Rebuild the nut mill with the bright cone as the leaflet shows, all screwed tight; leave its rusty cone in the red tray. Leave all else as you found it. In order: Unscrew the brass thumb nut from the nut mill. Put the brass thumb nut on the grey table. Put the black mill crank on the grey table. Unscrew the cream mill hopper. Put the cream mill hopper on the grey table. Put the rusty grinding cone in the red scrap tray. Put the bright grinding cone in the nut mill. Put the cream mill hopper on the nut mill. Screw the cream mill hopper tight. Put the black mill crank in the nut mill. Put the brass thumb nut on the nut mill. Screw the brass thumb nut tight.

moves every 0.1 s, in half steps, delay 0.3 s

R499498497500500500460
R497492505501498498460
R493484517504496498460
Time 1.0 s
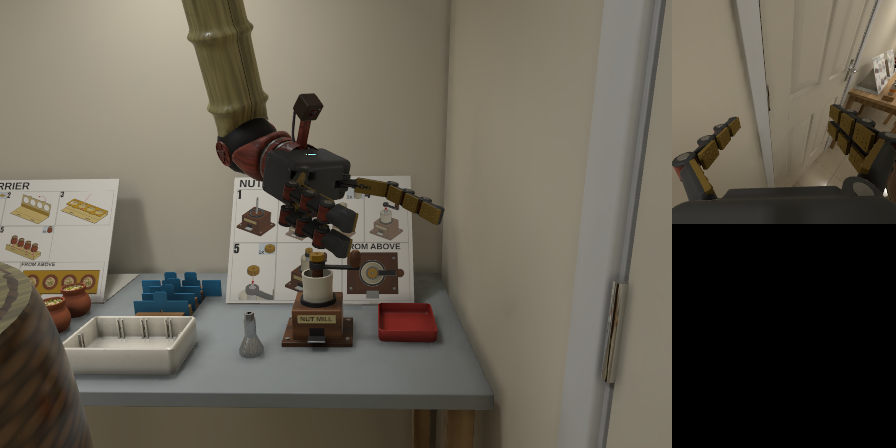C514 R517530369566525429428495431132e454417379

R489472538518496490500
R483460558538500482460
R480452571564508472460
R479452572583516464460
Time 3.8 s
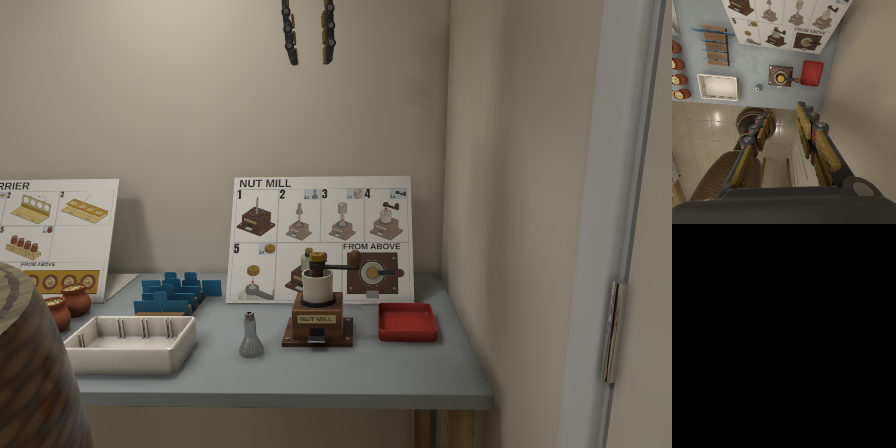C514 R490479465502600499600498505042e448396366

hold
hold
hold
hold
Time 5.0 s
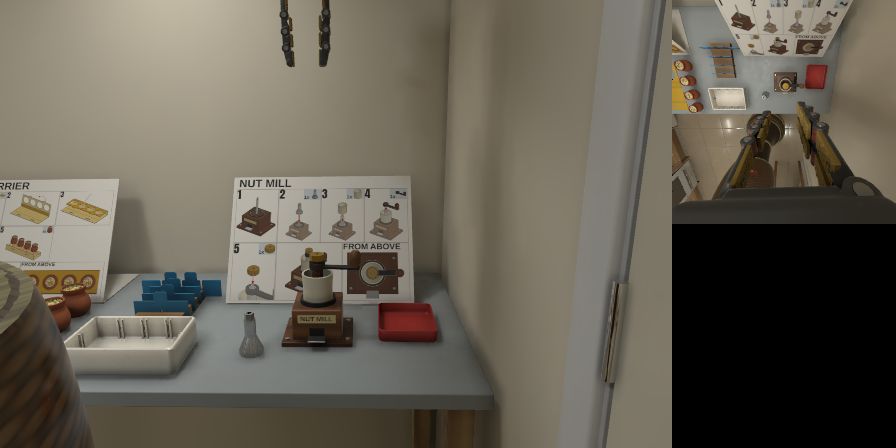C514 R489480469500600500600500500042e450400371

R502532497e504550512
R501540496e506554513
R501546496e505554515
R499544497e505552515
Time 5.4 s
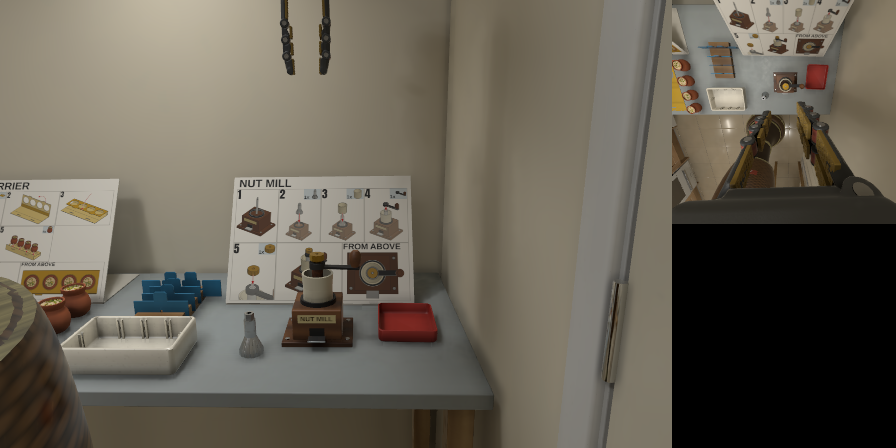C514 R489485469500600500600500500042e450403371

R499538497e505550515
R499532497e504550512
R501532496e504550512
R501534496e504550512
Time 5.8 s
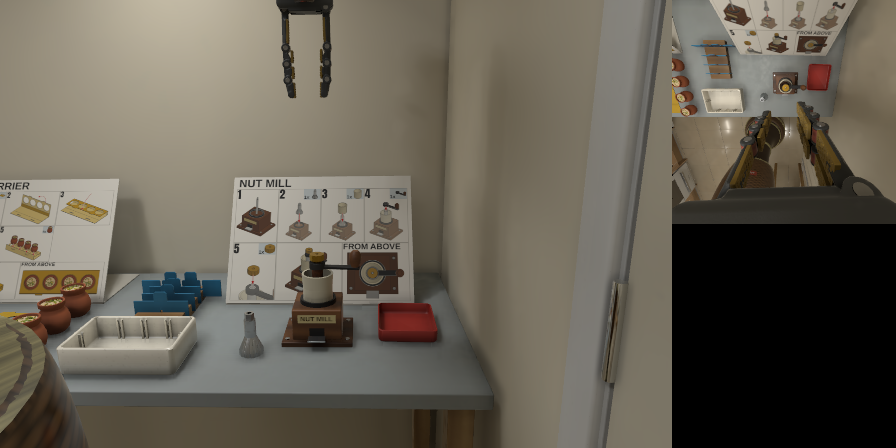C514 R489494469500600500600500500042e450411371

R502534497e506550513
R502532497e504550512
R499532497e504550512
R499534497e504550512
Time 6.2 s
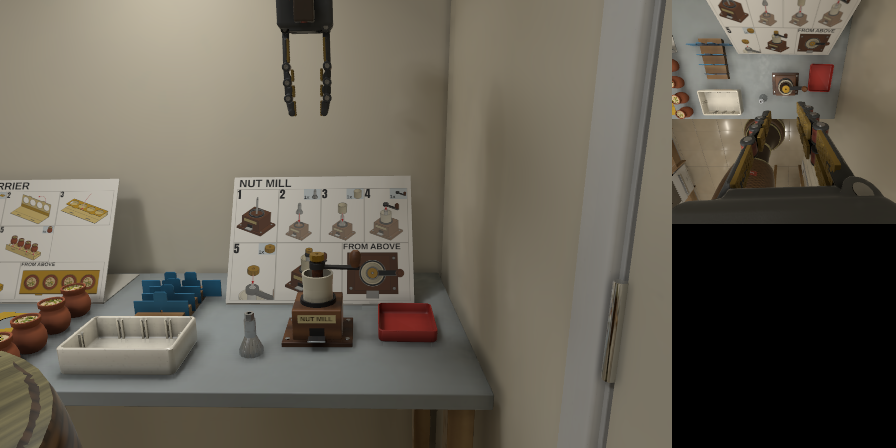C514 R489502469500600500600500500042e450419371

R499532497e504548512
R501530496e504548512
R501532496e504548512
R501532496e504548512
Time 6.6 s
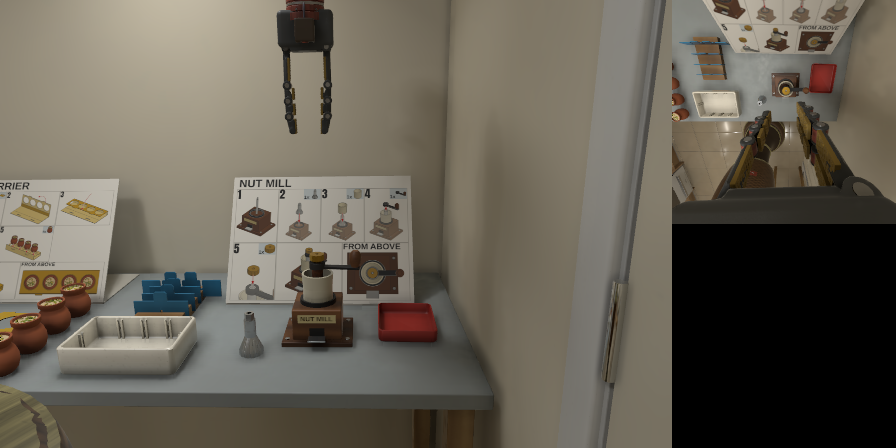C514 R489510469500600500600500500042e450427372

R501534498e504548512
R501532498e504548512
R501530496e504548512
R501532496e504548512
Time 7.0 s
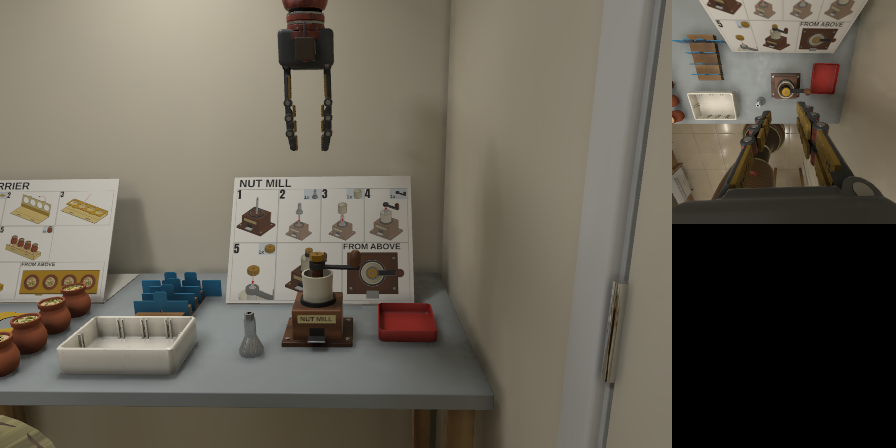C514 R489517469500600500600500500042e450434371

R501530496e504548512
R499532497e504548512
R499534497e504548512
R499532497e504548512
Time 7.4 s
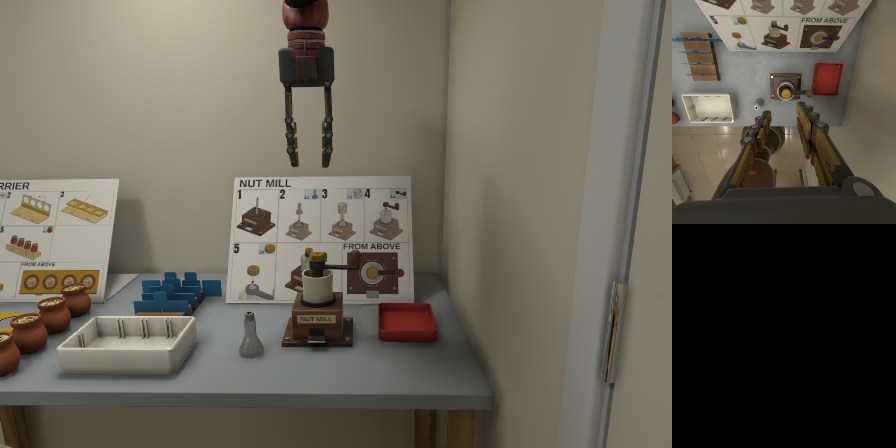C514 R489524469500600500600500500042e450441371

R502530497e504548512
R502530497e504546512
R501532496e504546512
R499530497e504546512
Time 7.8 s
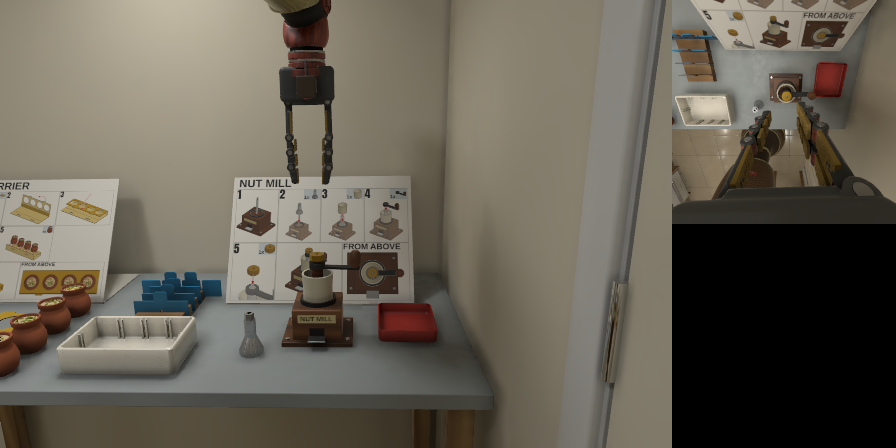C514 R489532469500600500600500500042e450450372

R499532497e504546512
R499530497e504544512
R499530497e504544512
R501526498e504544512
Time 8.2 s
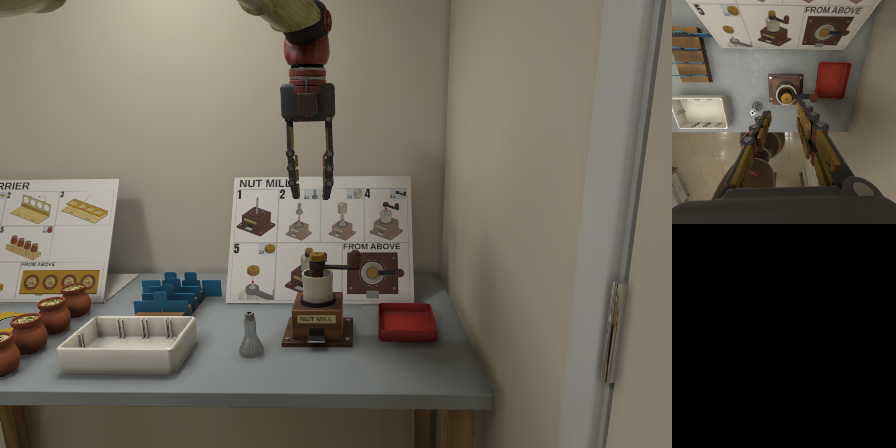C514 R489539469500600500600500500042e450457372

R502528497e504544512
R501528496e503544509
R499528497e503546509
R499524497e502546511
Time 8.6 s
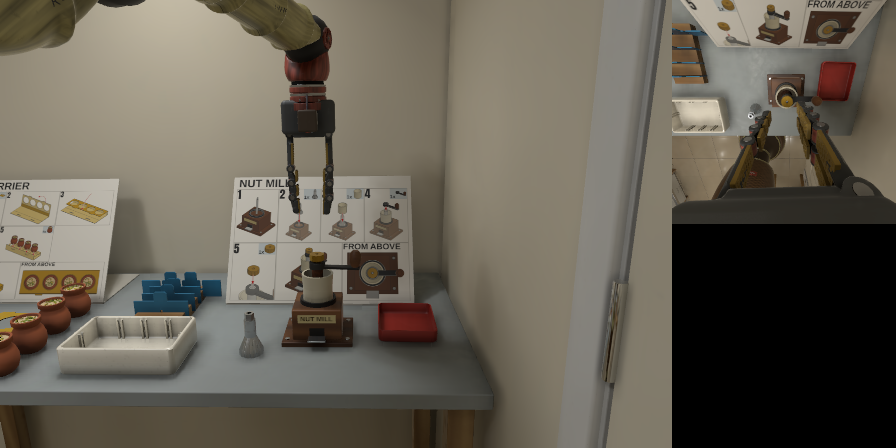C514 R489546469500600500600500500042e450464372

R501516498e502540511
Re503528509
R499498497
R501498496
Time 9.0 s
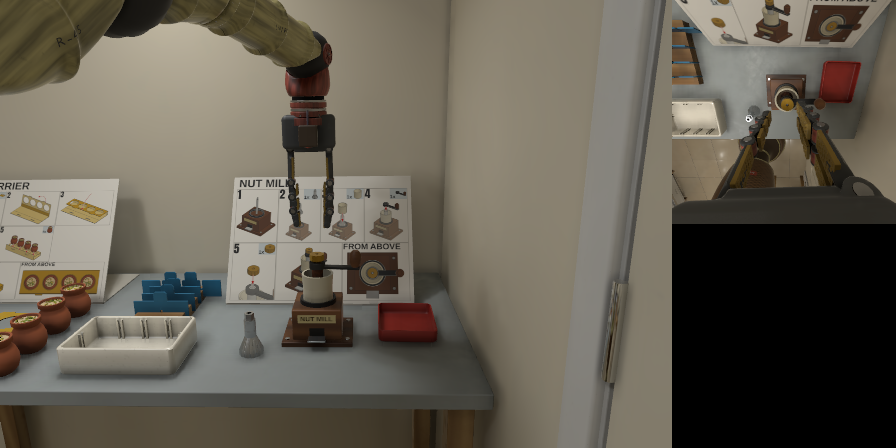C514 R489551469500600500600500500042e450471372

hold
hold
R499500497
R502508497
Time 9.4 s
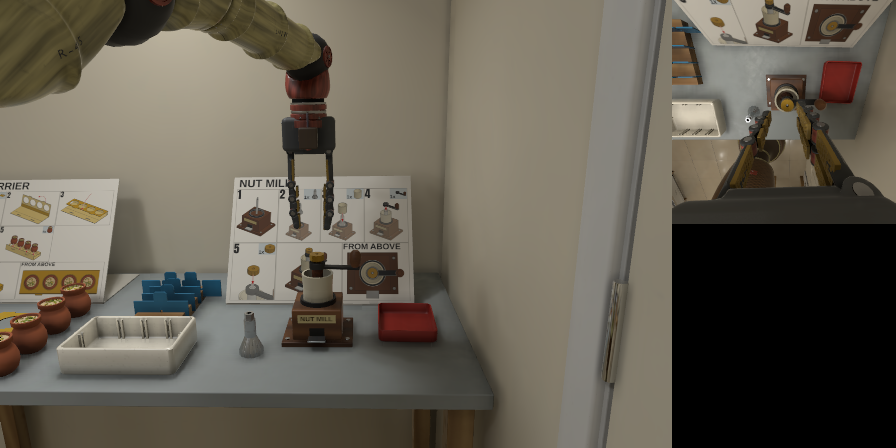C514 R489551469500600500600500500042e450471372

R504520498
R507538497
R509552497501500498500
R508552496
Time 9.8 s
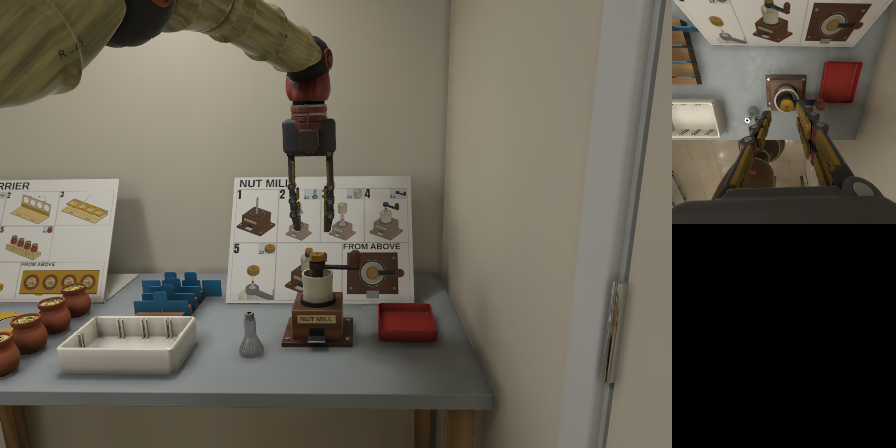C514 R489553469500600500600500500042e450472372

R503542495
R499530497
R499520497
R501508498
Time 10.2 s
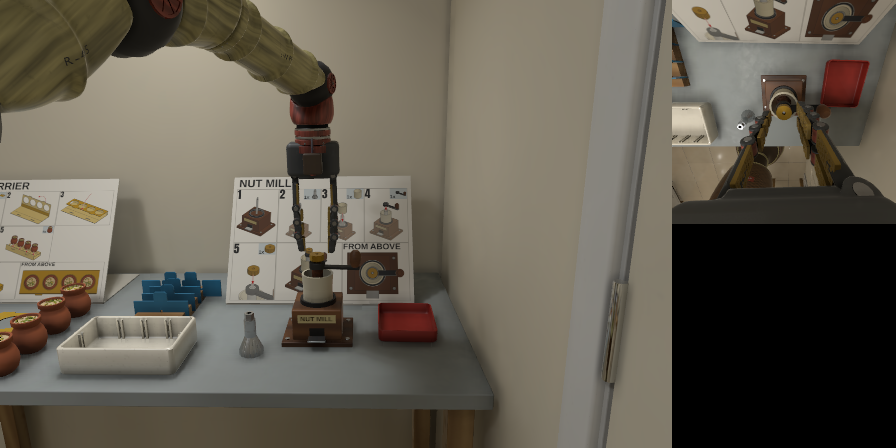C514 R491563469500600500600500500042e451474373

hold
hold
R499496497500500500468
hold
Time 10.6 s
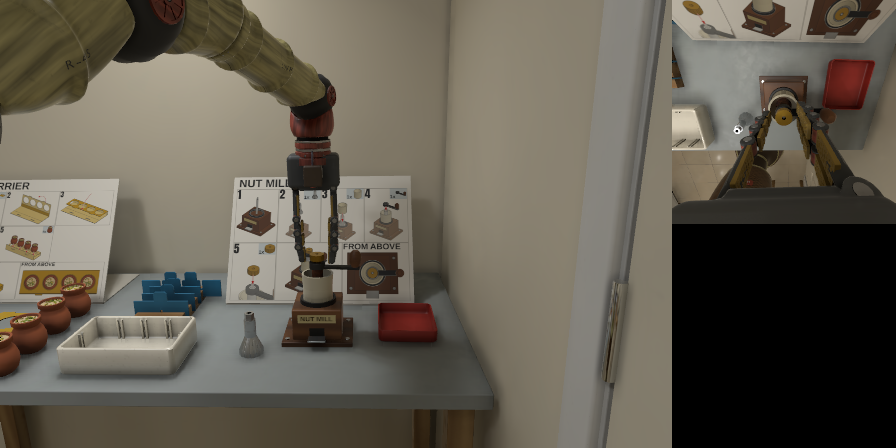C514 R491567469500600500600500500042e451475373

hold
hold
hold
hold
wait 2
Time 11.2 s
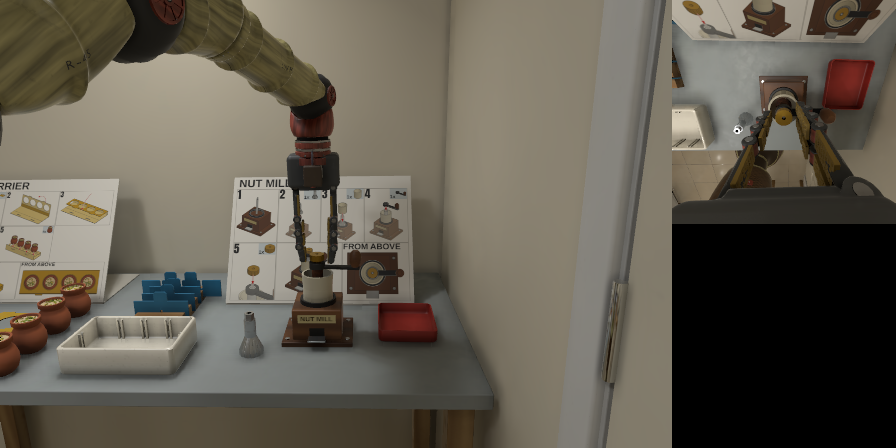C514 R491567469500600500600500500036e451475373

hold
hold
hold
hold
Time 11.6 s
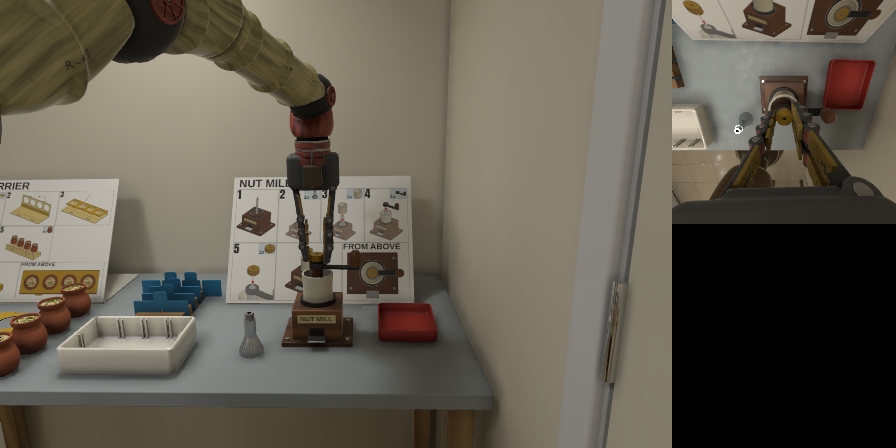C514 R490567469500600500600500500025e451475373

R502496497500490500500
R502496497500476500500
R502498497500456500500
R502498497500438500500
R502496497500416500500
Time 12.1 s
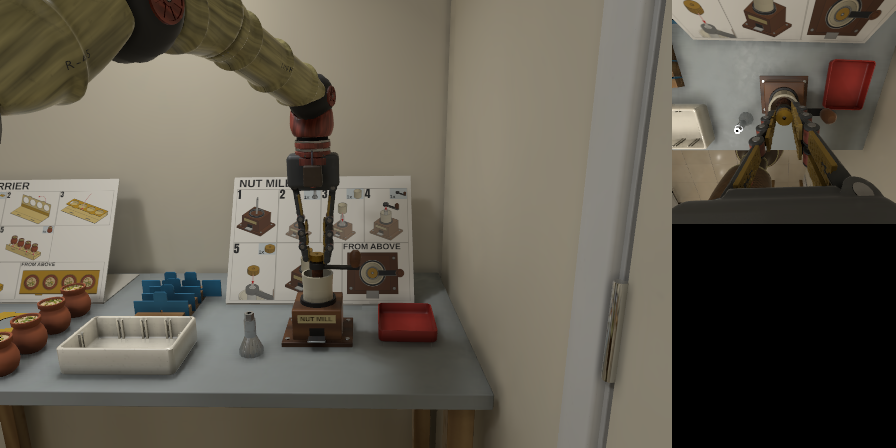C514 R490567469500600500600500502025e451475373

R502496497500400500500
R501496498500390500500
R501496498500390500500
R501496498500390500500
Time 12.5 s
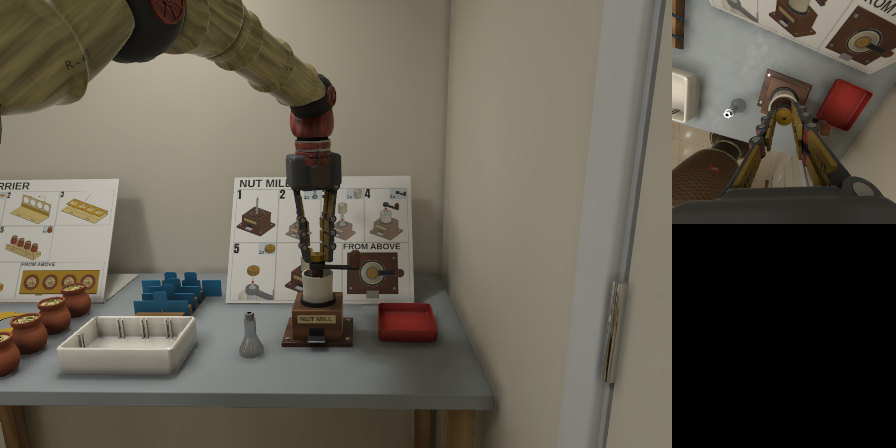C514 R490567469500600500587500550025e451475373

R501496498500388500500
R501496498501388498500
R501496498501390498500
R501496498500390500500
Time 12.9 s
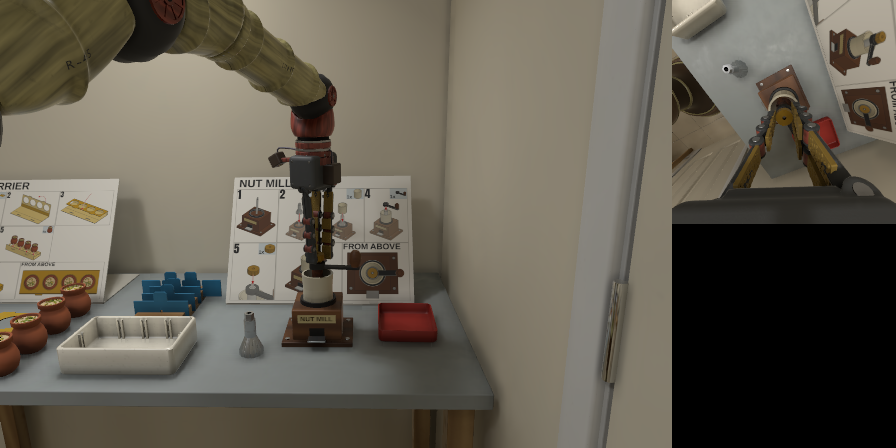C514 R490567469500600500536500593025e451475373

R501496498500390500500
R501496498500390500500
R499496497501390498500
R499496497501390498500
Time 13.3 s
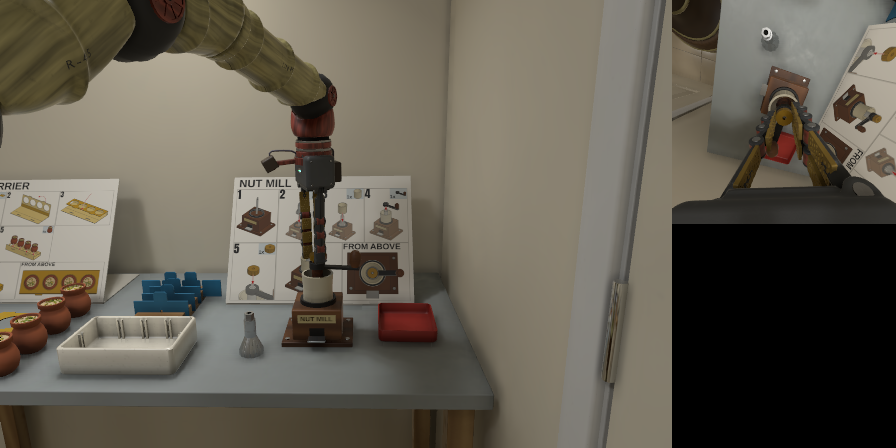C514 R491567469500600500460500591025e451475373

R499496497500390500500
R499496497498390499500
R499496497500390500500
R499496497500390500500
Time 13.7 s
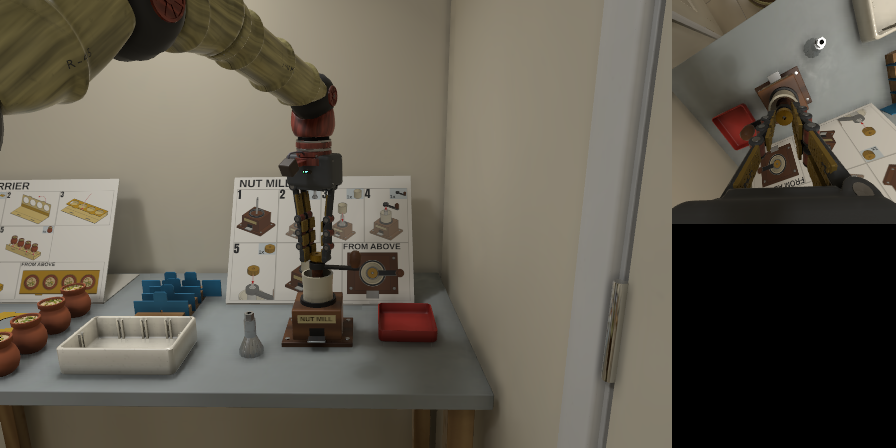C514 R491567469500600500407500536025e451475373

R499496497501390498500
R499496497501390498500
R499496497500390500500
R499496497501392498500
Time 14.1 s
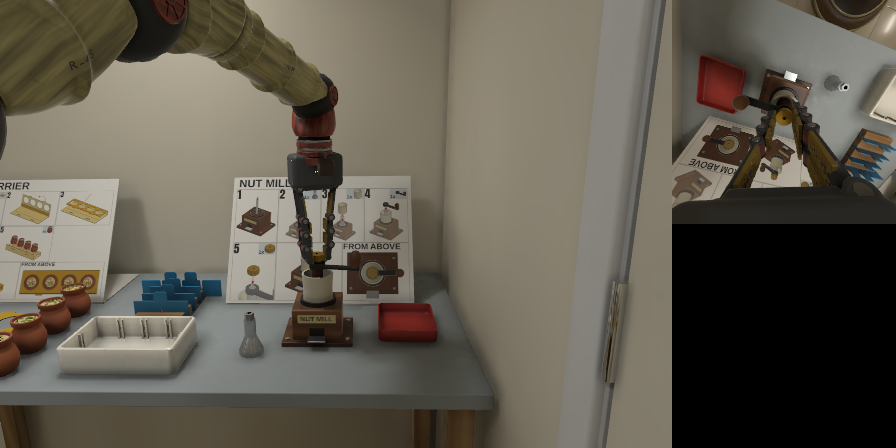C514 R491567469500600500413499451025e451475373

R499496497501392498500
R499496497501390498500
R501496496500390500500
R501496496500390500500
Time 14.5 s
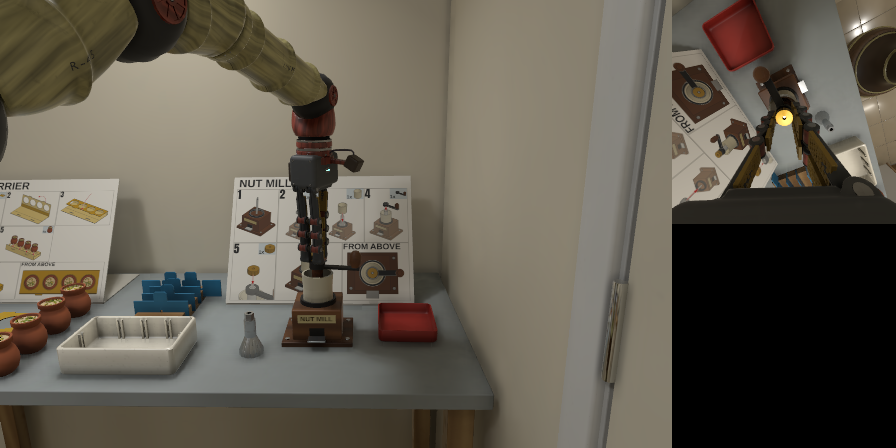C514 R491567469500600500463500407025e451475374

R501496496501394498500
R501496496501410498500
R501496496500432500510
R501496496500462500508
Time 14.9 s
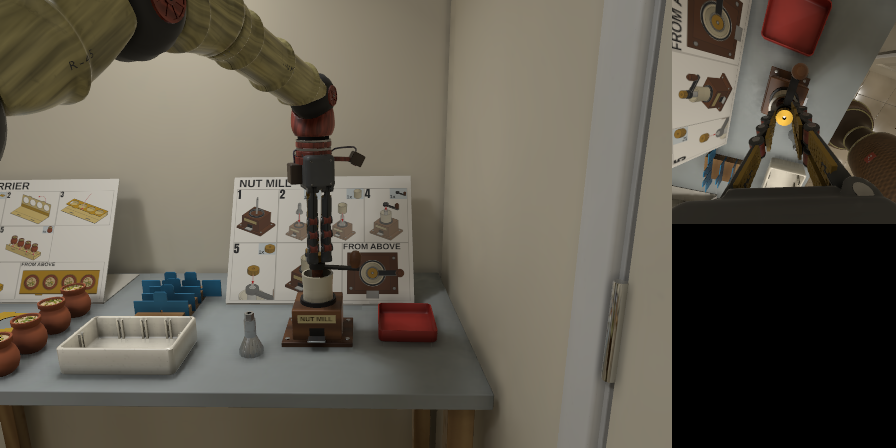C514 R490567469500600500548500412025e451474373

R501496496500486500500
hold
hold
hold
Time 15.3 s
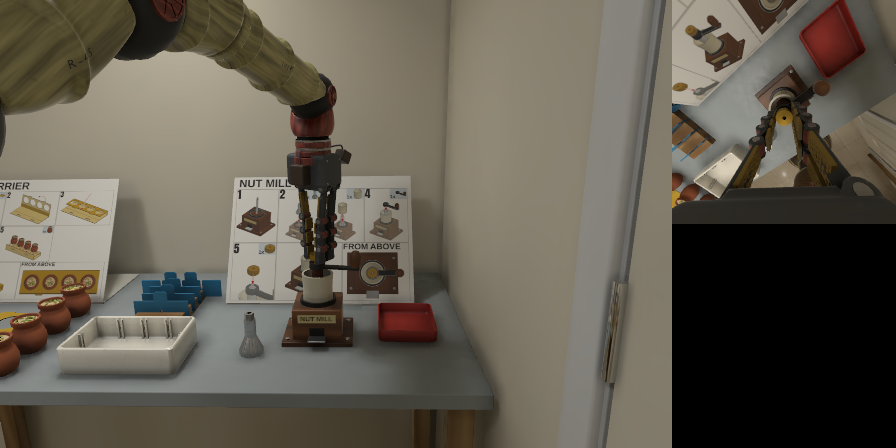C514 R490567469500600500579500439025e451474373

hold
hold
hold
hold
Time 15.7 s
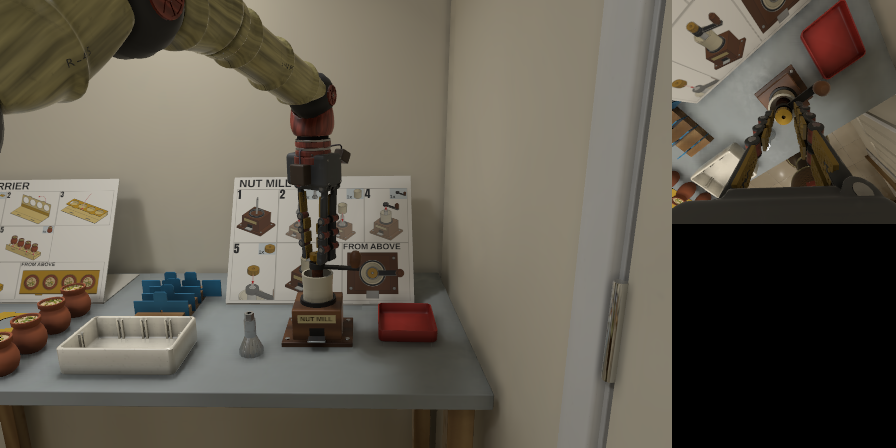C514 R491567469500600500579500439033e451474373

R499494497
hold
hold
hold
R499496497500524500500
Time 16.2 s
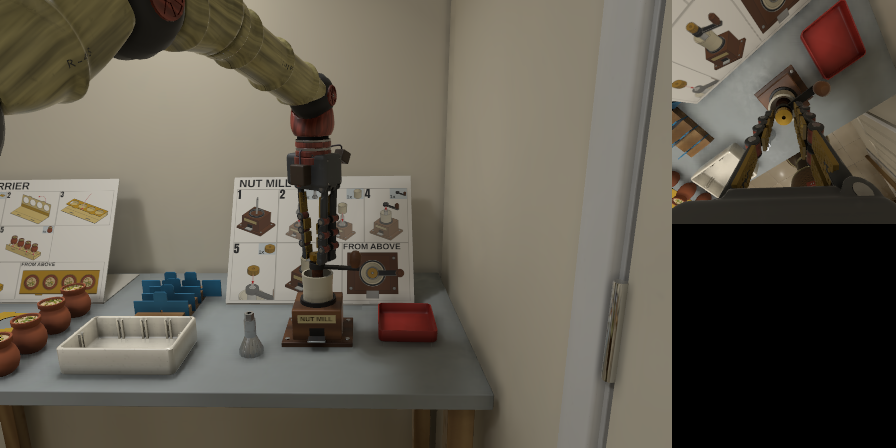C514 R490567469500600500579500439033e451474373

R499496497500554500500
R499496497500584500500
R501496498500604500500
R501494498500614500500
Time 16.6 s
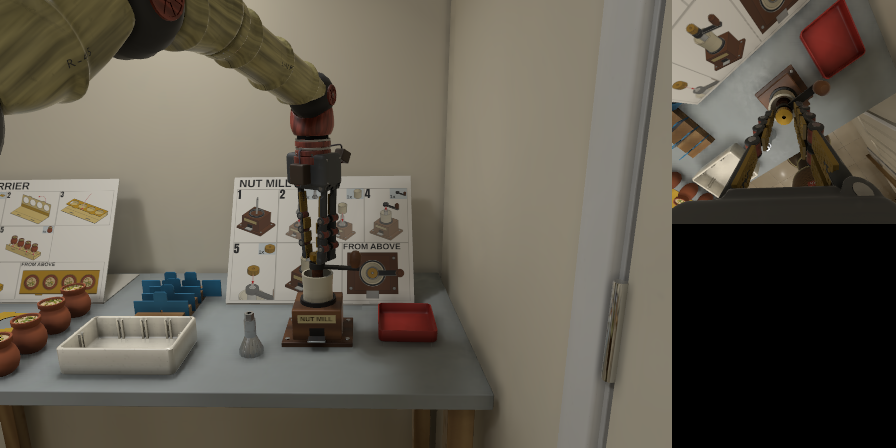C514 R490567469500600500576500435033e451474373

R501494498500616500500
R501496498500616500500
R501496498500616500500
R501496496502616501500
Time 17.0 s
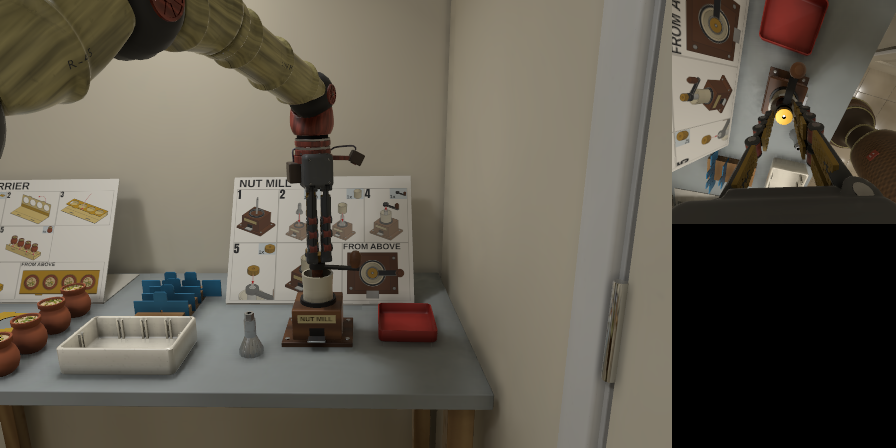C514 R490567469500600499517499401033e451474374

R501496496502616501500
R501496496500616500500
R501496498500616500500
R500498500500616500500
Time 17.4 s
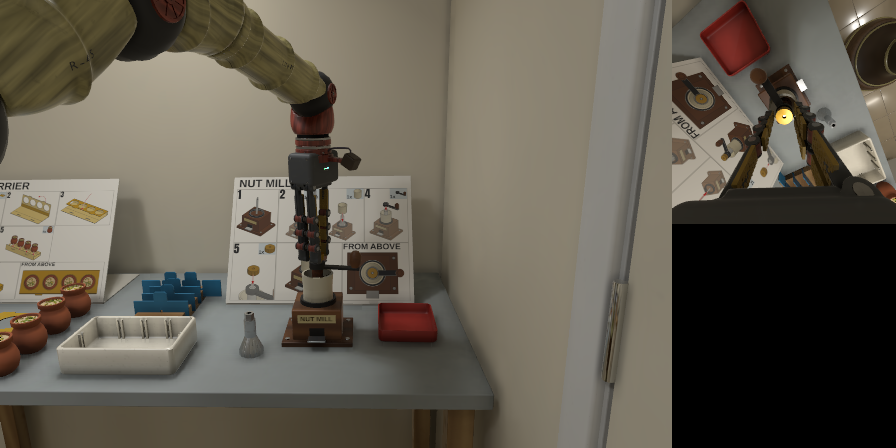C514 R490566469500600500431500428033e451474373

R499498497500618500500
R499496497500618500500
R499496497502616501500
R499496497502616501500
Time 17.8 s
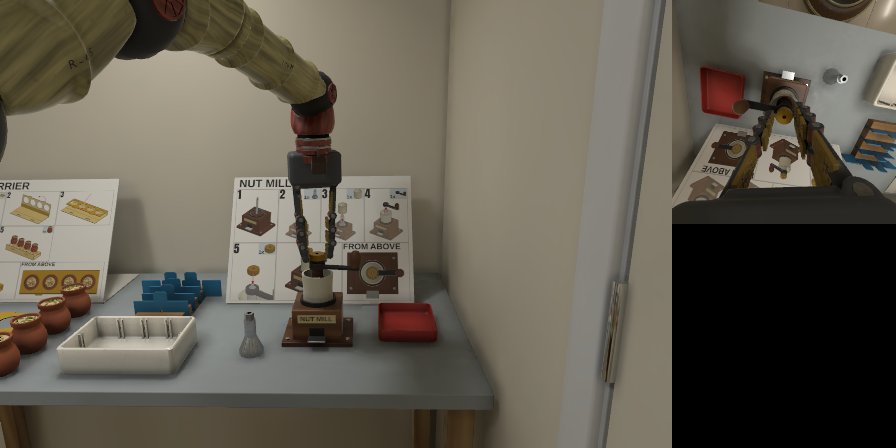C514 R491566469500600500400500502033e451474374

R501498496500616500500
R501496496500616500500
R499496497502616501500
R499496497502616501500
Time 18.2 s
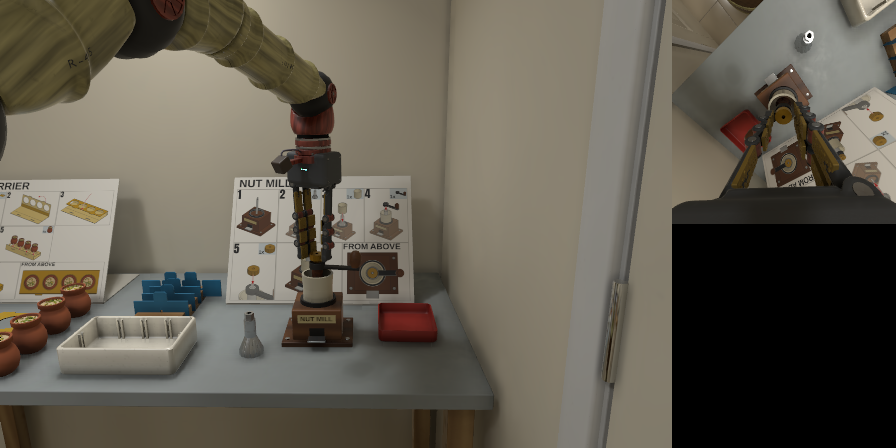C514 R490566469500600500434500576033e451474373

R501498496502612501500
R501498498500596500500
R501496498500572500500
R499496497500540500500
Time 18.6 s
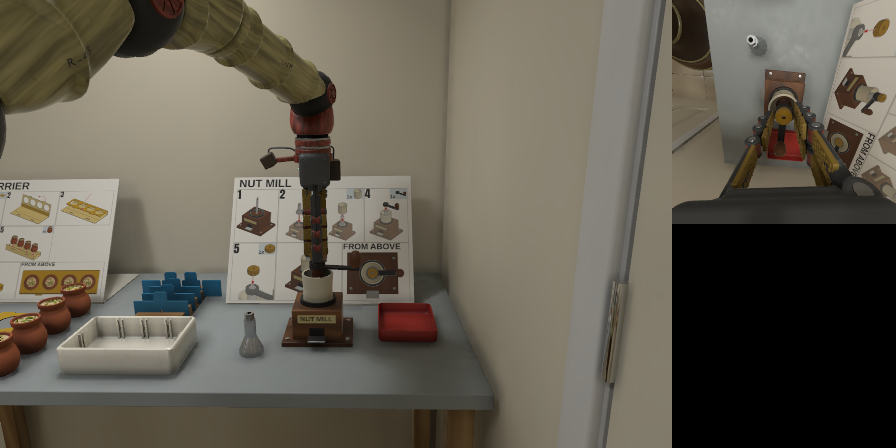C514 R490566469500600500511500599033e451474373

hold
R499496497500502500500
R501496498500500500485
hold
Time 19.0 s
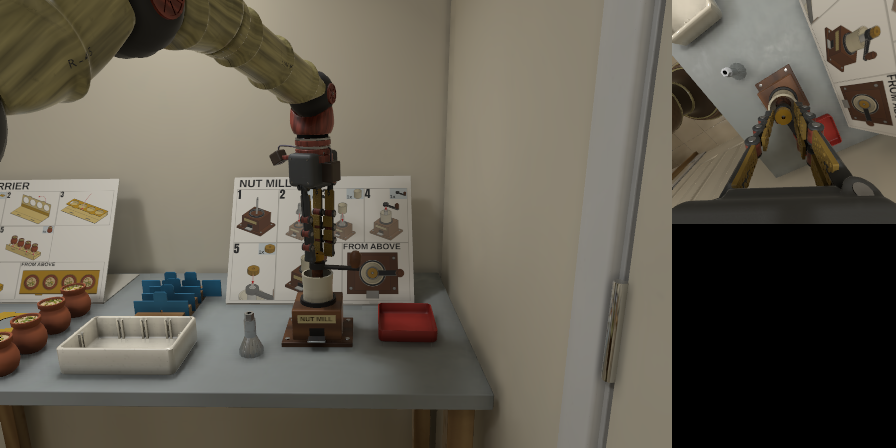C514 R491566469500600500551500586033e451474373

hold
hold
hold
hold
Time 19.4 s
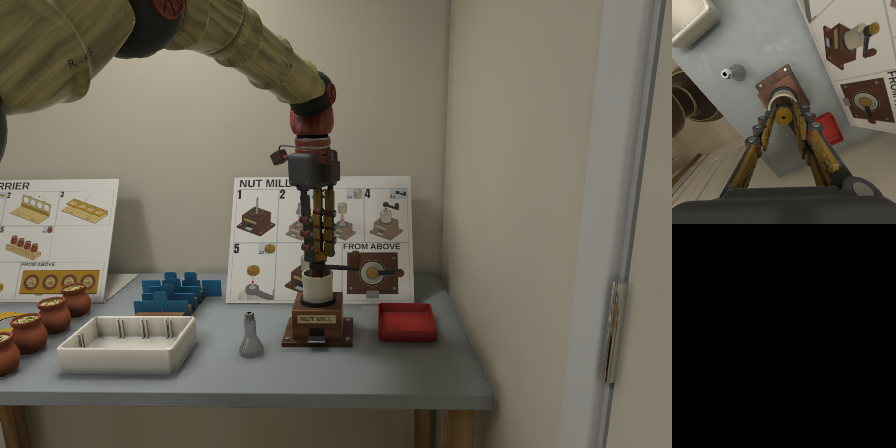C514 R491566469500600500552500585033e451474373

hold
hold
R501496498502496501500
R499496497502474501490
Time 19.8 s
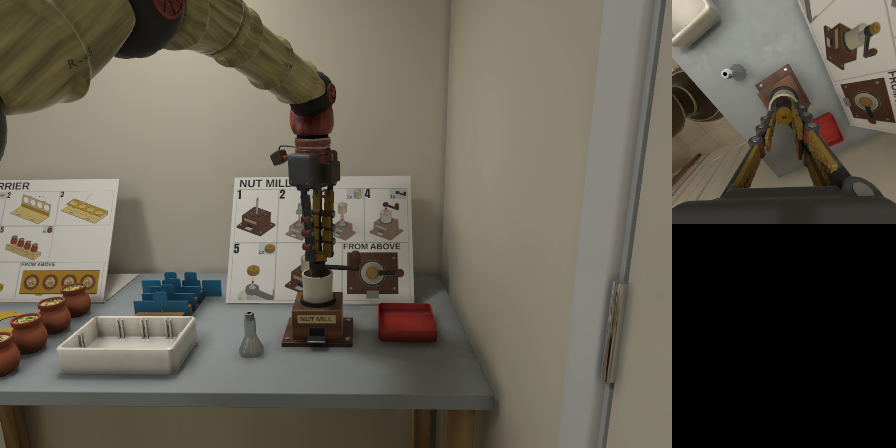C514 R490566469500600500552500585026e451474373

R499496497500448500500
R499496497500418500500
R499496497500396500500
R499496497500386500500
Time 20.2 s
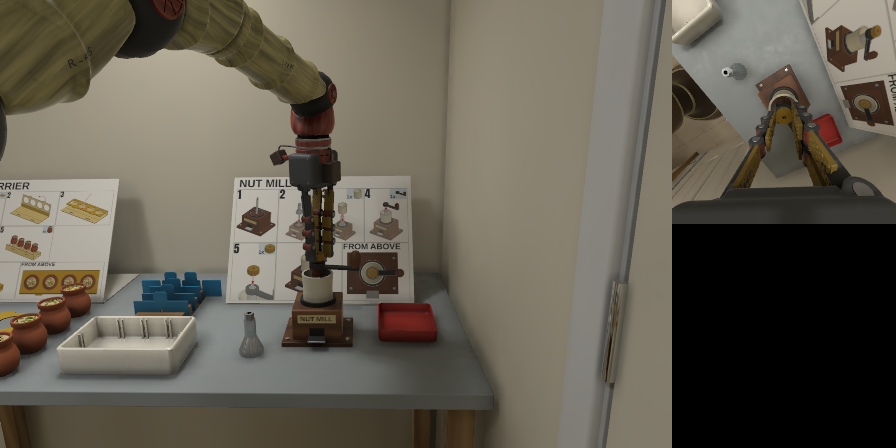C514 R491566469500600500546500589025e451474373

R499496497500384500500
R499496497500384500500
R499496497500384500500
R499496497500384500500
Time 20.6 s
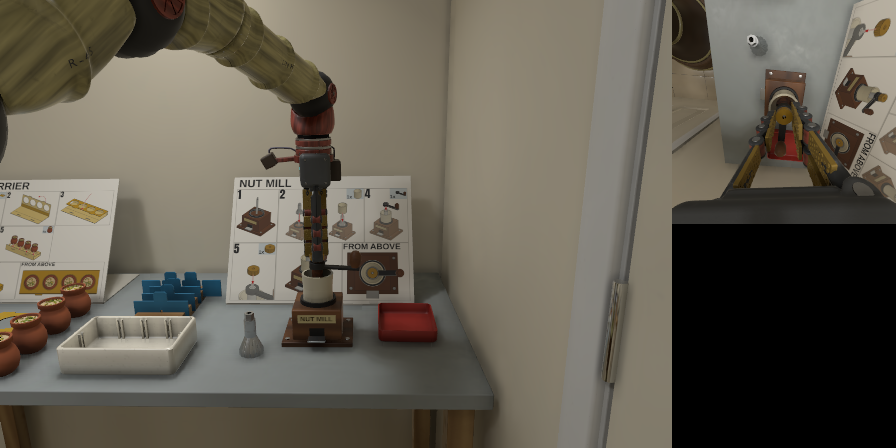C514 R491566469500600500480500598025e451474373

R499496497500384500500
R499496497500384500500
R499496497501384498500
R499496497501382498500
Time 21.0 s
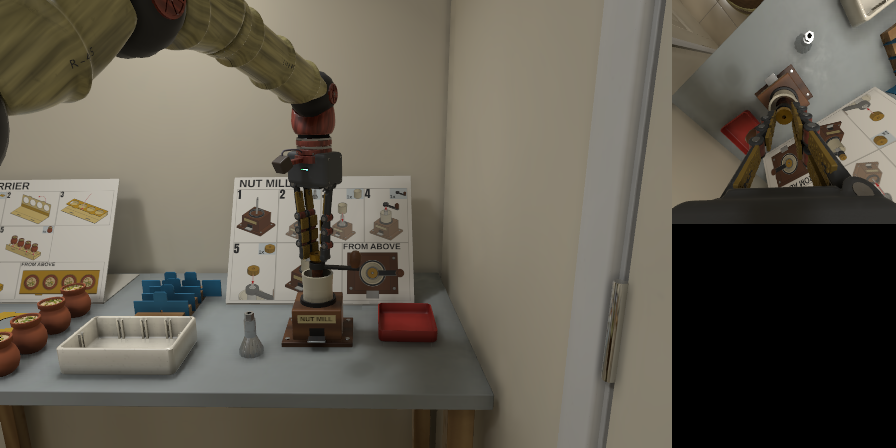C514 R491566469499600500415500552025e451474373

R499496497500382500500
R499496497498384499500
R499496497499384497500
R499496497501384498500
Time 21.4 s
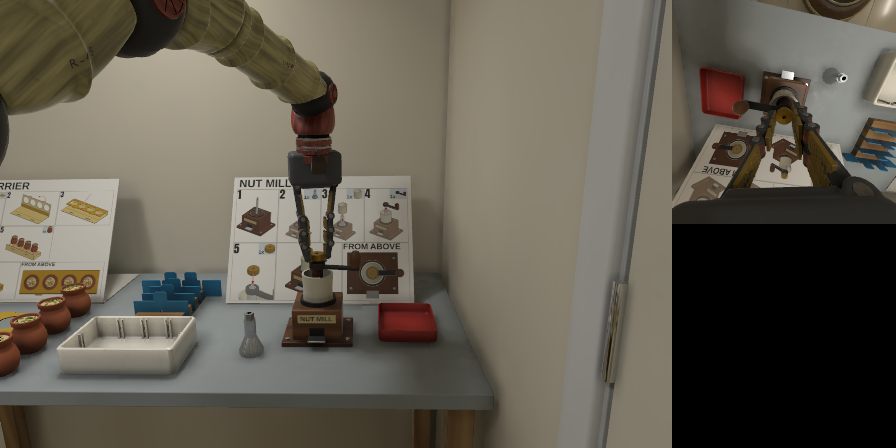C514 R491566469499600500408499462025e451474373

R499496497500384500500
R499496497500384500500e503516509
R499496497500384500500
R499496497500384500500
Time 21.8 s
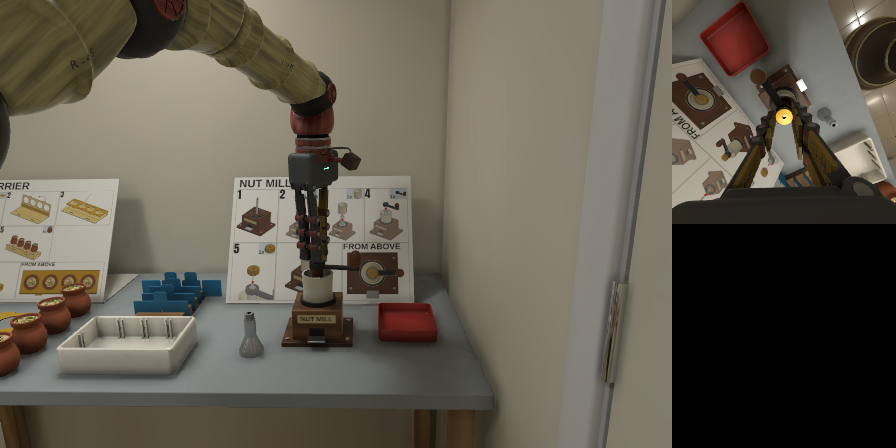C514 R491566469500600499456500410025e451474374

R499496497500386500500
R501496496501404498500
R499496497500428500510
R501496498500458500508
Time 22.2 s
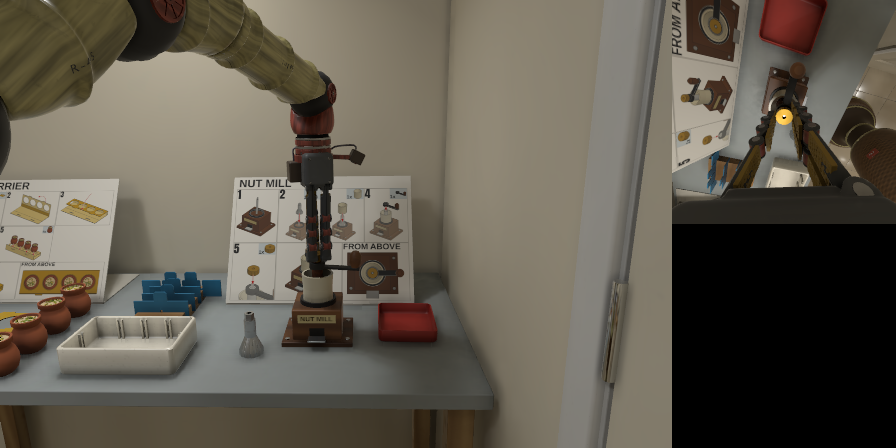C514 R490566469500600499536499407025e451475374

hold
hold
hold
hold
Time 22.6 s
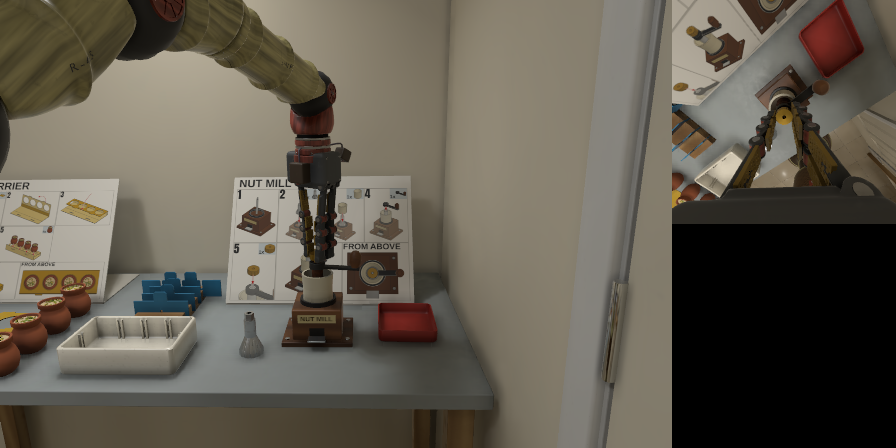C514 R490566469500600500580500440025e451474373

hold
hold
R501496496500526500500
R501496496500554500500
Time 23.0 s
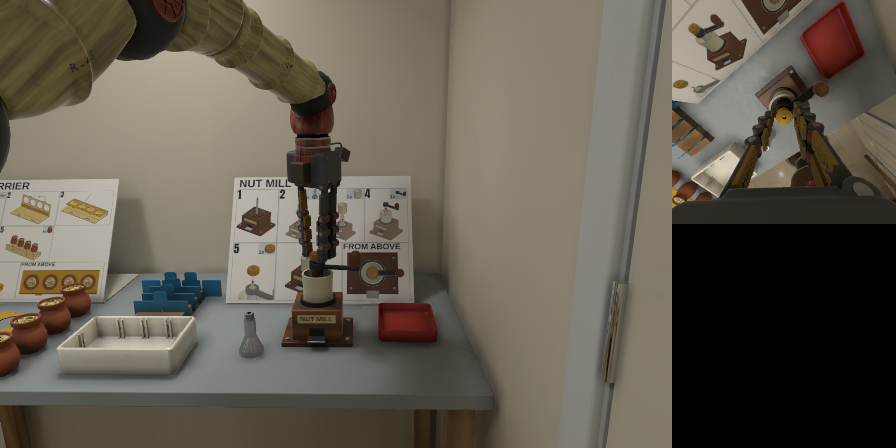C514 R491566469500600500580500439033e451474373

R501496496500584500500
R499498497500604500500
R499498497500614500500
R499498497502616501500
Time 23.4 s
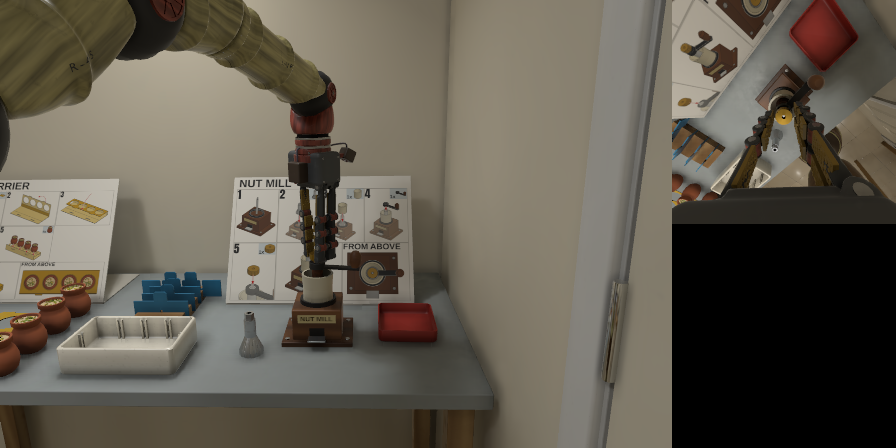C514 R491566469500600500562500422033e451474373

R501496498502616501500
R502496497500616500500
R499496497500616500500
R499498497500616500500
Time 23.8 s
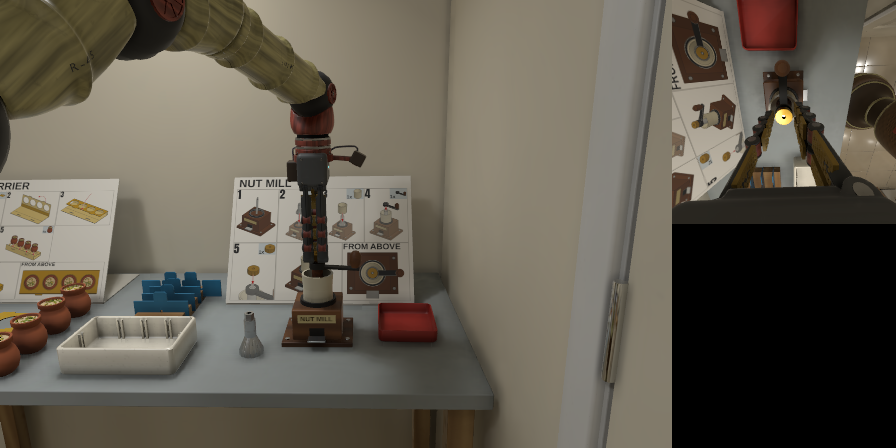C514 R490566469500600500486500401033e451474373

R499496497500616500500
R499496497500616500500
R499496497500616500500
R499496497502618501500
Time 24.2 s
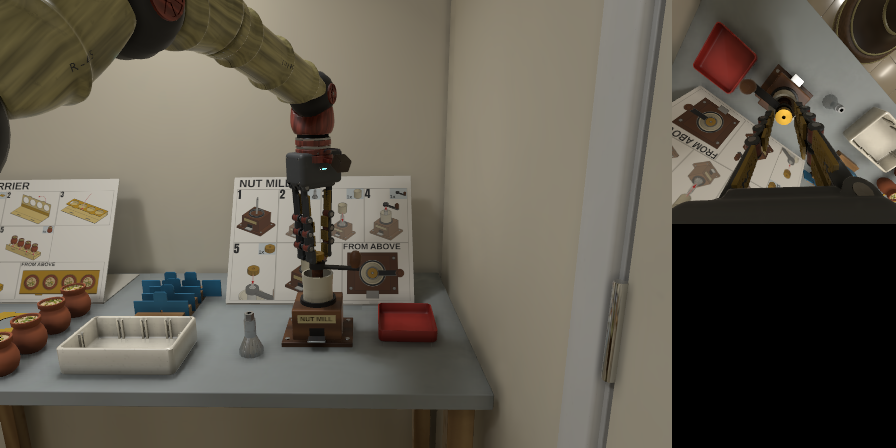C514 R490566469500600500418500443033e451474373

R501496498502618501500
R502496497500616500500
R502496497500616500500
R499498497502616501500
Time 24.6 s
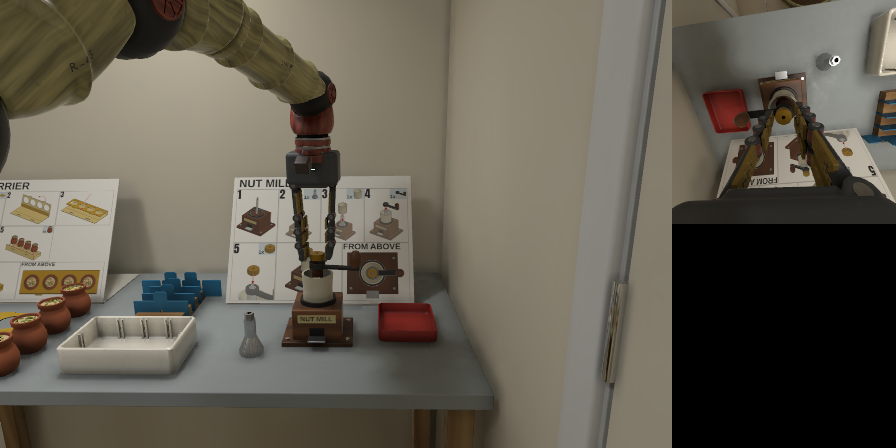C514 R490566469500600500403500523033e451474373

R499498497502616501500
R499496497500616500500
R499496497500616500500
R499496497502612501500
